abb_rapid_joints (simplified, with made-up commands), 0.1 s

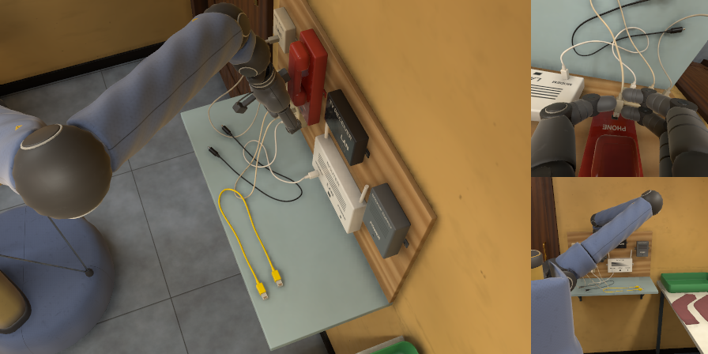R joints 12 123 -16 120 -56 12 52, 572 -672 166, 32 -8 -94, 35 94 4, 6, tips 0 -16 159, 15 13 160, -15 13 161. Torso joints 567. Base. Camera -102 -1177 1238, 41 34 -85, 64 -77 0
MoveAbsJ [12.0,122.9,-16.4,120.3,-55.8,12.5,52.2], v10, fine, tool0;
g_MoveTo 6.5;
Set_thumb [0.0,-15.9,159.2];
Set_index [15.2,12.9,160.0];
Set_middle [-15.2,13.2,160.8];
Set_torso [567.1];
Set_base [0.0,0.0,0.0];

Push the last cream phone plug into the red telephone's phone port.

MoveAbsJ [11.0,122.6,-15.6,119.0,-55.7,12.9,51.9], v80, fine, tool0;
g_MoveTo 0.0;
Set_thumb [0.0,-10.9,156.3];
Set_index [15.2,10.8,158.4];
Set_middle [-15.2,8.6,158.5];
